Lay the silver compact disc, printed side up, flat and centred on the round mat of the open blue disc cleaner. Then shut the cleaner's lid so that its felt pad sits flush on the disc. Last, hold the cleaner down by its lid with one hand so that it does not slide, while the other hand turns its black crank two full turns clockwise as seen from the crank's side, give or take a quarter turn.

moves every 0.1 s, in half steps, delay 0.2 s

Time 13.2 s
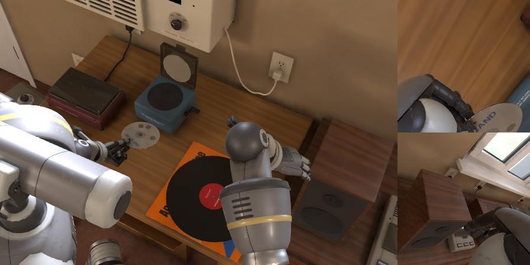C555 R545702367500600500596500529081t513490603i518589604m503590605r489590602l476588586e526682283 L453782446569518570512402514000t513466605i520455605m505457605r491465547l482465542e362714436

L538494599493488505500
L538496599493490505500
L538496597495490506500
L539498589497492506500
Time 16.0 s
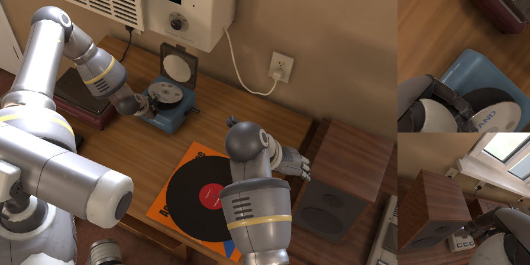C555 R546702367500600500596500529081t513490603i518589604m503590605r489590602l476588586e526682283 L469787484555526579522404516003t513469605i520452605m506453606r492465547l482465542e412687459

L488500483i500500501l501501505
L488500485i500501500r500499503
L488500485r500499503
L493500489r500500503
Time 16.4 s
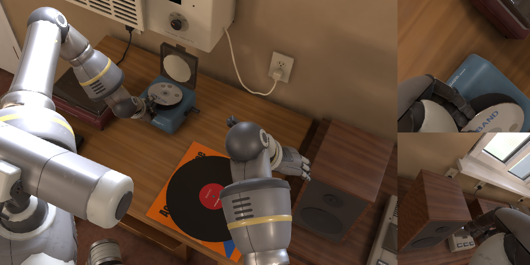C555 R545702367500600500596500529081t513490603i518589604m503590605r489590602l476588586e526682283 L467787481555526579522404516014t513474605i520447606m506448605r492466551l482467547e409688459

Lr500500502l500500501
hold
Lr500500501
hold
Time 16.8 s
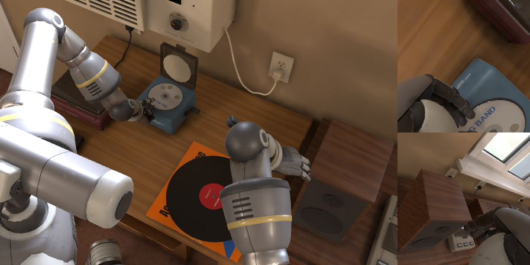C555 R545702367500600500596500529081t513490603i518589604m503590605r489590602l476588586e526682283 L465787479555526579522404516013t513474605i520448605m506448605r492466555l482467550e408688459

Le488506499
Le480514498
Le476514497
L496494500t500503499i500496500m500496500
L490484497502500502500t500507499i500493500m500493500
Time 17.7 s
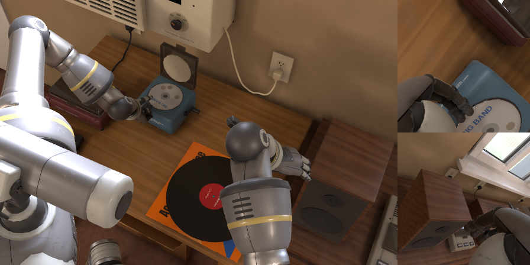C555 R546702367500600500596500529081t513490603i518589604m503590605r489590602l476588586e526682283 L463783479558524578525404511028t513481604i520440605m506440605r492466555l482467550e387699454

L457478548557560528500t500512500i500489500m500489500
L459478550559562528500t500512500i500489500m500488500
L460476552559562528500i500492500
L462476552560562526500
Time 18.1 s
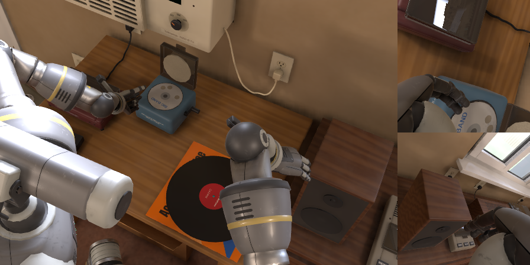C555 R546702367500600500596500529081t513490603i518589604m503590605r489590602l476588586e526682283 L454776488584511553537416460060t513497604i520424605m506424605r492466555l482467550e370702445

L476478556556558526500
L498482558550552523500
L514486556542546521500
L519492544533534515500
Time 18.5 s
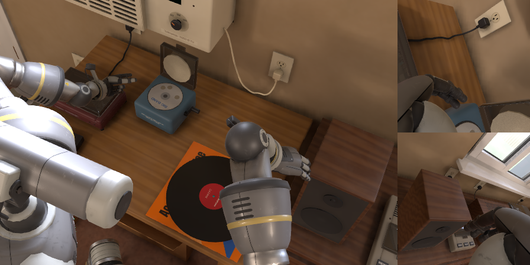C555 R545702367500600500596500529081t513490603i518589604m503590605r489590602l476588586e526682283 L449772497596513523526444421070t513502604i520420605m506420605r492466555l482467550e362705439

L520496536523522512500e510558485
L521496534519518510500e532496525
L523496533519518510500e550452556
L527496529517522510500e556444556
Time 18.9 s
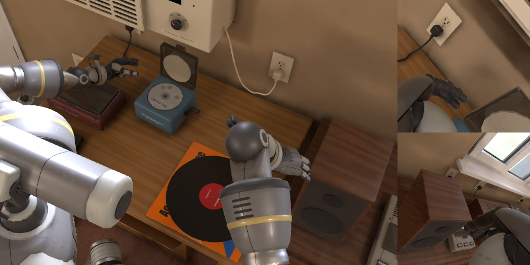C555 R545702366500600500596500529081t513490603i518589604m503590605r489590602l476588586e526682283 L453770507597522504511467406070t513502604i520420605m506420605r492466555l482467550e365714438

L521494526515518508500e550460541
L514496522514514505500
L516498520512512505500
L516496520510512505500
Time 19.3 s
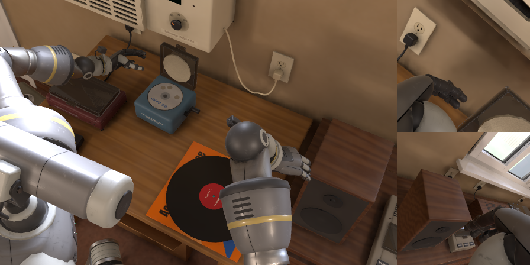C555 R545702367500600500596500529081t513490603i518589604m503590605r489590602l476588586e526682283 L458770512596528493499479402070t513502604i520420605m506420605r492466555l482467550e376704448

L514496518510512505500
L514498518512512505500
L514496520512510505500
L514494522512510505500e533500510
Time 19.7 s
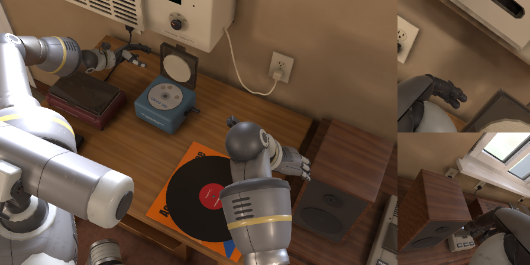C555 R545702367500600500596500529081t513490603i518589604m503590605r489590602l476588586e526682283 L461769515594532488492485401070t513502604i520420605m506420605r492466555l482467550e385700453

L514496522512512505500e522512502
L518494524515516508500
L521498528517518510500
L520498524513514507500
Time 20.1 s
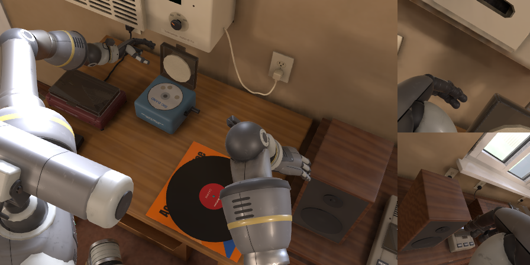C555 R545702367500600500596500529081t513490603i518589604m503590605r489590602l476588586e526682283 L463768520591537483484494402070t513502604i520420605m506420605r492466555l482467550e390703454

L511498511
hold
hold
L502500498
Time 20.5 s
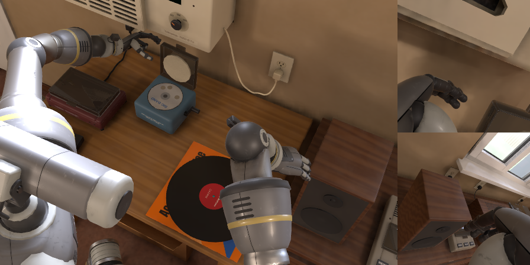C555 R545702367500600500596500529081t513490603i518589604m503590605r489590602l476588586e526682283 L466768524588542478476500403070t513502604i520420605m506420605r492466555l482467550e392708454

L513500491
L526500483
L539498472
L544498462500500502500
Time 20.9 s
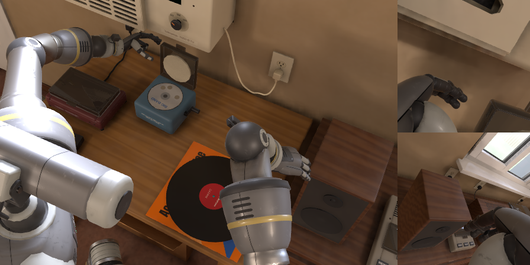C555 R545702367500600500596500529081t513490603i518589604m503590605r489590602l476588586e526682283 L468768522588542478476500403070t513502604i520420605m506420605r492466555l482467550e392707454

L530492461501504506500
L510490461503508512500
L496490461506512519500e540396522
L486492462508512523500e572380526
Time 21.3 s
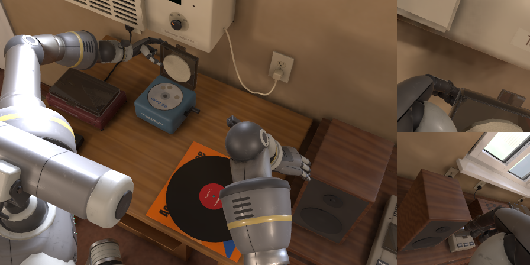C555 R545702367500600500596500529081t513490603i518589604m503590605r489590602l476588586e526682283 L475767515586545477475500403070t513502604i520419605m506420605r492466555l482467550e391701455

L481488472510512523500
L473490467511516529500i500501500
L468494458516520540500
L469500452521520544500
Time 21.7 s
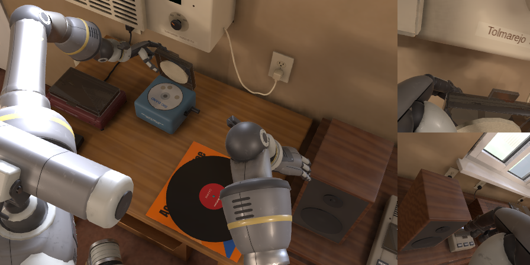C555 R546702367500600500596500529081t513490603i518589604m503590605r489590602l476588586e526682283 L472766507575560473466500406070t513502604i520419605m506420605r492466555l482467550e404679458

L471510451523520545500m499501500
L477522453523518547500e537450488
L485530456523514547500e557464490
L492538457525510545500m500501501e598472486
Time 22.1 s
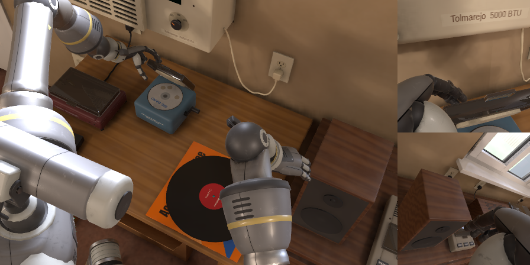C555 R545702367500600500596500529081t513490603i518589604m503590605r489590602l476588586e526682283 L464768497548584476453501412070t513502604i520420605m505419605r492466555l482467550e412664456

L500544462525506545500
L505546468524502541500
L509544475519500532500
L508536483514500522500
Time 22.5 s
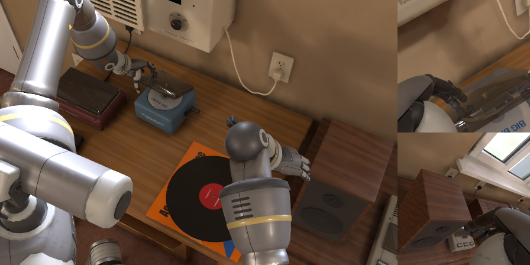C555 R545702367500600500596500529081t513490603i518589604m503590605r489590602l476588586e526682283 L462777489516598490447500415070t513502604i520420605m505420606r492466555l482467550e438661451

L505528488509500513500m500500499
L503522492505500507500
L502516496504500504500
L500512496e504510500
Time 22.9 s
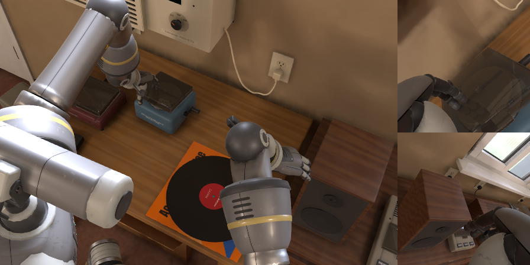C555 R545702367500600500596500529081t513490603i518589604m503590605r489590602l476588586e526682283 L463785486501600499447500415070t513502604i520420605m505420605r492466555l482467550e454667446

L502510496e493508505
L500510498e487504509
L498508498e487504509
hold
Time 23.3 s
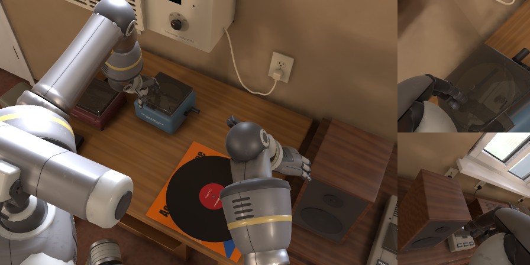C555 R545702367500600500596500529081t513490603i518589604m503590605r489590602l476588586e526682283 L463787485500600500447500415070t513502604i520420605m505420605r492466555l482467550e454669446

hold
L500502500m500500501
Rt506503501i500503499m500501500
Rt531522501i501508497m500508499r500503499
Rt549548489i503521488m500521494r499510496l498504498
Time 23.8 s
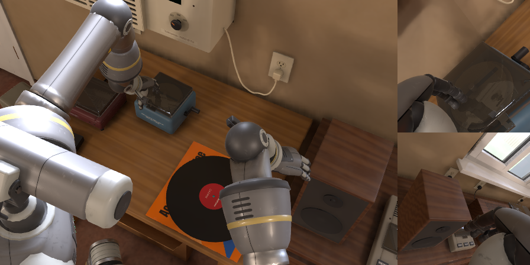C555 R545702366500600500596500529081t514490603i518589604m503590605r489590602l476588586e526682283 L463787485500600500447501415070t513502604i520420605m505420605r492466555l482467550e453669447

Rt544570472i504527481m500528489r497524487l495508494 Lm501499501
Rt511576460i504523481m500526486r496526483l492513488
Rt489555468i502514486m500519486r497519486l492512488
Ri501503497m500508493r499507493l495507493
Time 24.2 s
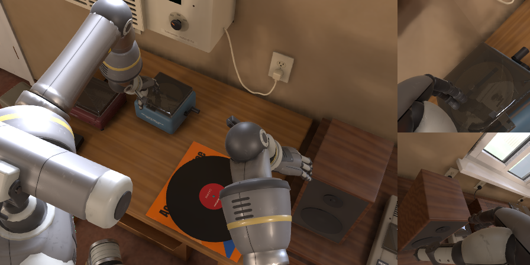C555 R545702366500600500596500529057t567543588i521612591m503614598r488606595l474592583e526682283 L463787485500600501447501415070t513502604i520420605m505420605r492466555l482467550e453669447

Rt489510495i501502498m501501499
Rt494499504i501494506m501474516r500491508l499499501
Rt492491511i502484513m501428510r502452517l502479511
Rt486486513i502478516m501412475r505419494l509444504
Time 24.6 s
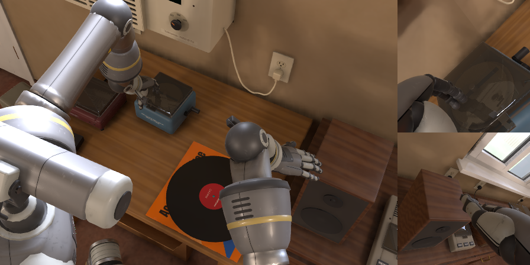C555 R545702366500600500596500529022t549584565i523618585m504621593r486617586l468599577e526682283 L463787485500600501447501415070t513502604i520420605m505420605r492466555l482467550e453669447

Rt481486510i502485510m500436451r506425460l513434477
Rt485490505i500490505m500476455r504459449l510455459
Rt491494502i500494502l506484466
Ri499495502m500500494l503500486
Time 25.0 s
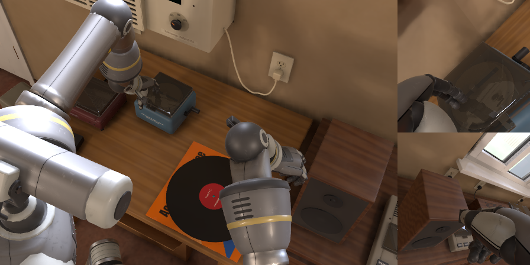C555 R545702366500600500596500529000t533571578i525598600m504534566r491533571l477535572e526682283 L463787485500600501447501415070t513502604i520420605m505420605r492466555l482467550e453669447

Rt500498501r500500496l501501495
Rt500498500 L506500503
L511494507
Rm500500499 L528490523496500502500
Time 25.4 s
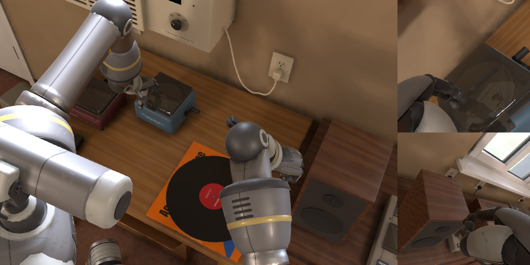C555 R545702366500600500596500529000t528567580i524593602m504534554r492531550l482531547e526682283 L463787485500600501447501415070t513502604i520420605m505420605r492466555l482467550e453669447

L544488541491500505500m500500499
L557488554487500509500
L562490561485500508500
L560496561485500508500
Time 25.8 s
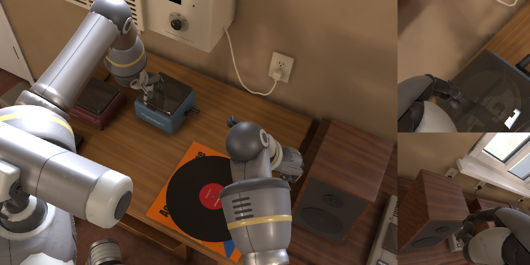C555 R545702366500600500596500529000t527565579i524592602m504534554r492531549l482531546e526682283 L470785491498600496447495415070t513502604i520420605m506419605r492466555l482467550e452668447

L553504554487500509500
R495508506502500504500 L534512538491500505500e472548521
R487522513505500509500 L514522520e485540512
R472542521510500515500 L498524500500498500500e500522504
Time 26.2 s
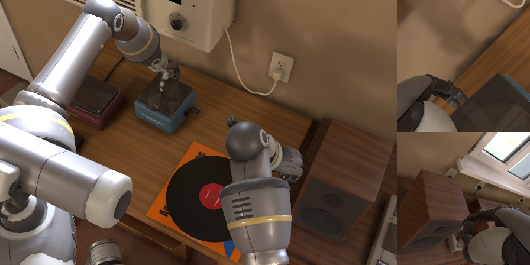C555 R545702367499600500596501529000t527565579i524592602m504534553r492531549l482531546e526682283 L482785503491599485448483417070t513502604i520420605m506419605r492466555l482467550e444677452

R459562530514498522500 L490516483
R452576535515498526500 L485508468
R448578539517498528500 L478504459
R445578541519498530500 L469502450m500503500
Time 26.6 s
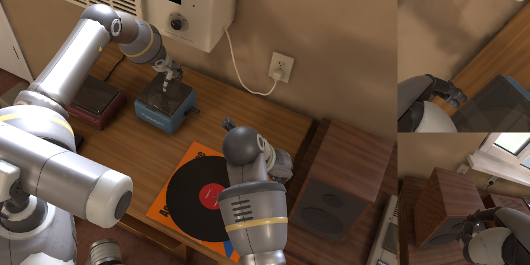C555 R538712372487599508595510531000t527565579i524592602m504534553r492531549l482531546e526691285 L481789502491598485448483416071t513502604i520419605m506419605r492466555l482467550e446678452

R446578539519498530500 L461502446i500506501m499507501
R446578539519500528500 L461502446i499507502m499508501e528474479
R448580539517500528500 L463502448i499507502m499508501
R448580539517498530500 L463502448i499507502m499508501
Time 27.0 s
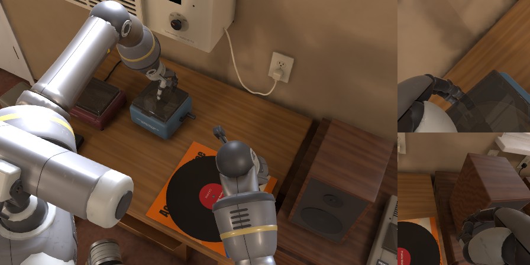C555 R526729381466592520590526534000t527565579i524592602m504534553r492531549l482531546e524706287 L475789492492599485448483416073t513502604i520416604m506416605r492466555l482467550e454672447

R446580539519498530500 L465502446i500508501m500508501
R446582539519498528500 L466502444e511488489
R447582541517498528500 L465502448m500505500e503486494
R447578543517500528500 L465502448e496488500
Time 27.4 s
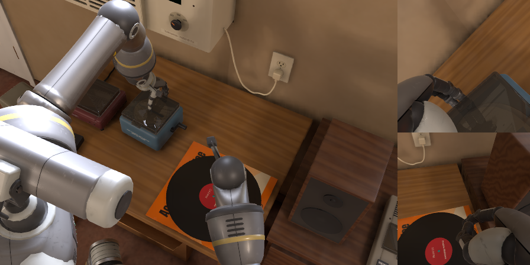C555 R514746390447579531583540539000t527565579i524592602m504534553r492531549l482531546e519721289 L469789482492599486448483416070t513502604i520420606m505419606r492466555l482467550e458668444

R447574541515500526500 L465502446e498490498
R451564541514500520500 L465502446e496490500
R455554546511500513500 L463500446e500496498
R457550548507500511500 L465502448e500498500
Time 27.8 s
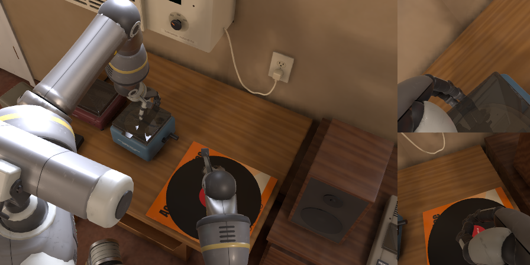C555 R502762399432563538573551545000t527565579i524592602m504534553r492531549l482531546e512734293 L462789471492599486448483416069t513502604i520420605m505420606r492466555l482467550e458666443

R459546548507500511500 L469500450e487498507
R459544548507500509500 L478496463i500504501e483494508
R459542548505500509500 L490490483m500505499
R459544548505500509500 L496482496500506500500
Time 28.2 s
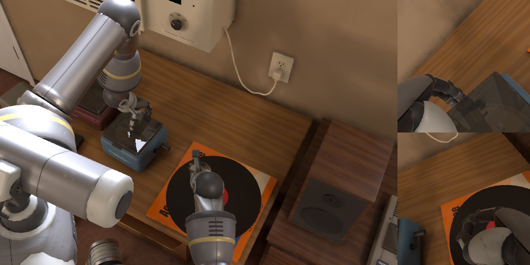C555 R493772410427554542568554549000t527565579i524592602m504534553r492531549l482531546e505741301 L456789461491599485449483416069t513502604i520421605m505420606r492466555l482467550e456665444

R461544548507500509500 L499472494502512498500m501503499
R459544548507500509500e473506543 L492474483505526494500i499502500
R459542548505500509500e485492547 L487490470511548489500m500499500
R468538541503500506500e491486543 L485506466514560485500i500497499m500497500e494530515
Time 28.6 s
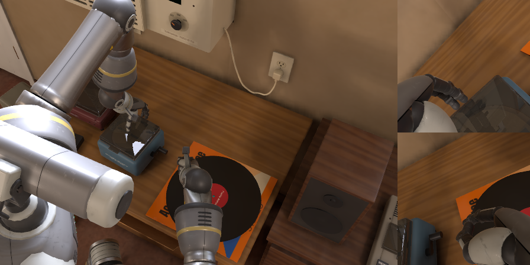C555 R484781420423547544564557551000t527565579i524592602m504534553r492531549l482531546e498744310 L455785459492599487443485419067t513502604i520422606m505423605r492466555l482467550e454661444

R477528530504500504500e495486532 L483512466514562485500m500496500e528550501
R488514515e498488520 L489510471509546489500e541550490
R495506506e499496508 L494512481503524494500m500499501e531540491
R500500502500500502500e500500502 L499510494500510496500i500499500e514522497
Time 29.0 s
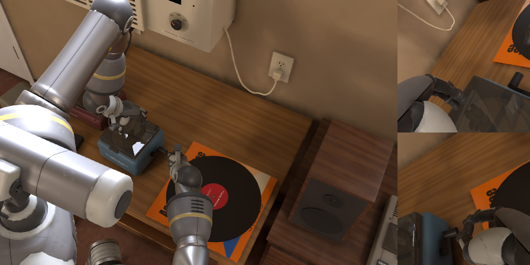C555 R477788428421543545562558553000t527565579i524592602m504534553r492531549l482531546e497742318 L452785453498600499414498449069t513502604i520420605m506420605r492466555l482467550e458670444

hold
hold
hold
hold
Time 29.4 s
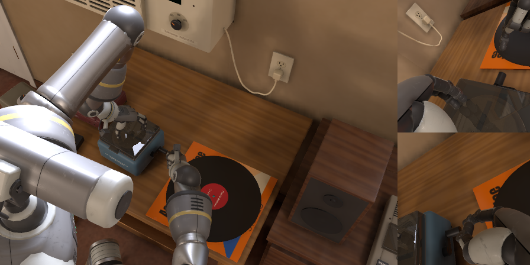C555 R477788428421542545561558553000t527565579i524592602m504534553r492531549l482531546e497742318 L452787451500600500411500455070t513502604i520419605m506420606r492466555l482467550e460673444

L500504500
L500508500
L498514500
L498516500
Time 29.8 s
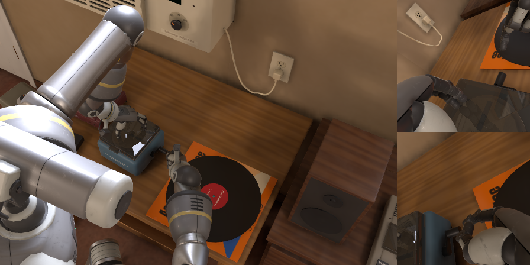C555 R477788428421542545561558553000t527565579i524592602m504534553r492531549l482531546e497742318 L452787451501600500411501455070t513502604i520419605m505420605r492466555l482467550e459673444

L498518500m500499500
hold
Lm500499501
hold
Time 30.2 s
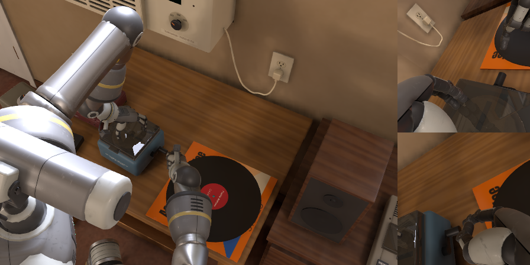C555 R477788428421542545561558553000t527565579i524592602m504534553r492531549l482531546e496742318 L452787451501600500411501455070t512503604i520419605m505420604r492466555l482467550e459673444

hold
R491508513 Lm500498502e506516501
R482516522500502500500 Lt501499501
R473516525 Li500501500
R469512525 Lm501498502
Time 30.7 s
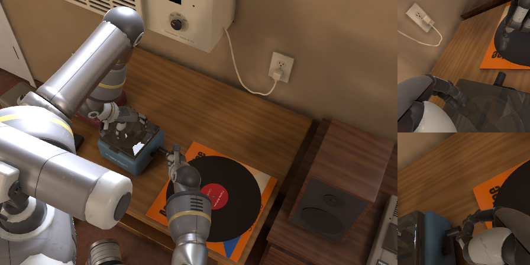C555 R475789429421542545561558553000t527565579i524592602m504534553r492531549l482531546e494742320 L452787451501600500411501455070t512503604i520419605m505420604r492466555l482467550e460674444

R472508521 Lm501498502
R480508518 Lt501499500
R496518518 Lm500498502
R506530521 L498516500i500499500
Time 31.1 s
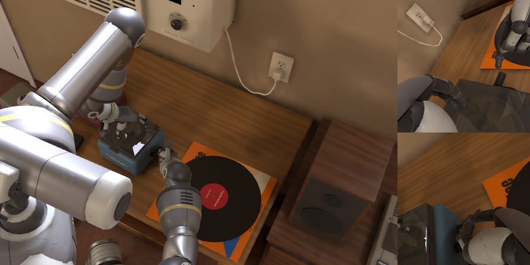C555 R469791434421542545562558553000t527565579i524592602m504534553r492531549l482531546e490743324 L452787451501600500411501455069t513502605i520420605m505420605r492466555l482467550e460674444

R508540515 Lm500497502
R505542507
R498544498 L498518500
R493544489
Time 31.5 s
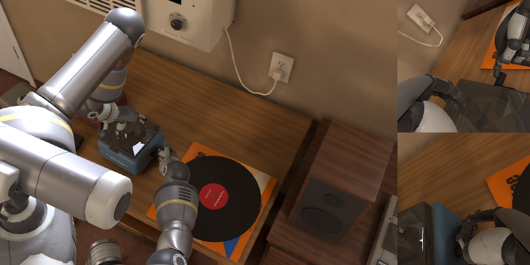C555 R470798437421542545561558553000t527565579i524592602m504534553r492531549l482531546e485744329 L452787451501600501411501455070t513502605i520419605m505420605r492466555l482467550e460674444

R488536481
R483528474
R479516470
R477508465
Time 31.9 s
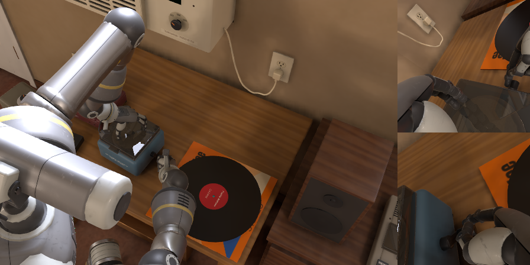C555 R468806433421542545562558553000t527565579i524593602m504534553r492531549l482531546e483747326 L452787451501600501411502455070t512502604i520419605m505420605r492466555l482467550e460674444

R479498466 Lm501496502
R481492470
R482480476500500500500i499498500
R486470480
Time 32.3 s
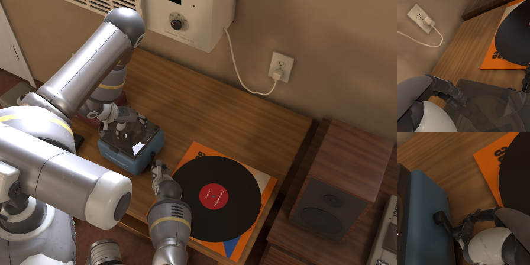C555 R463807426422542546562558553000t527565579i525594601m504534553r492531549l482531546e487750318 L452787451502600501411502455070t513502604i520419605m505420605r492466555l482467550e460674444

R493462489i500497501 L498518500498500504500
R498458500
R503458508i501497501 Lm500496501
R508460517i501498501
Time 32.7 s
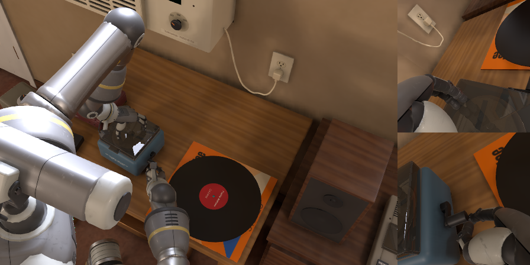C555 R461800422422542546562558553000t527565579i523593601m504534553r492531549l482531546e490750313 L452787451502600501411502455070t513502605i520419605m505420606r492466555l482467550e460674444

R515464526
R519472532i501499500 L500518502
R524484537i501501500
R524496537
